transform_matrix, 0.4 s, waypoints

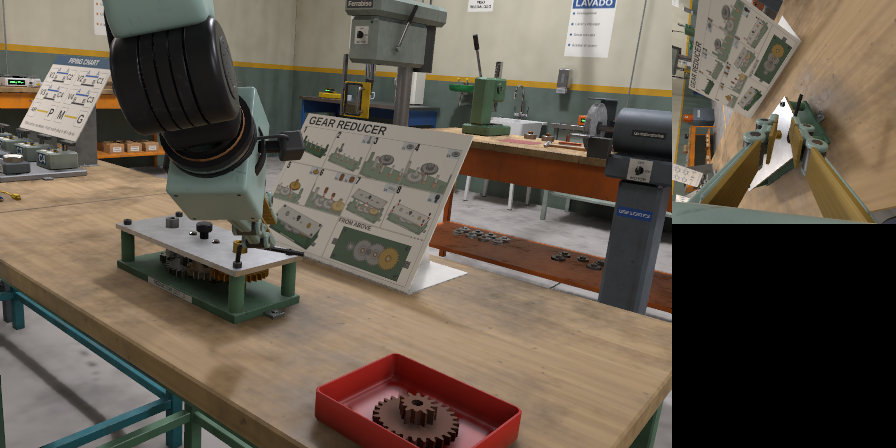R 570 -294 150, 69 44 -57, -42 -40 -81, 21. Base. Camera 36 -883 356, 74 63 -24, 66 -75 7
matrix: 0.590 -0.417 0.691 0.570 -0.802 -0.404 0.441 -0.294 0.096 -0.814 -0.572 0.150; gripper: 0.021
base: 0.000 0.000 0.000

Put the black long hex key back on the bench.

matrix: 0.601 -0.118 0.791 0.556 -0.799 -0.097 0.593 -0.296 0.007 -0.988 -0.152 0.148
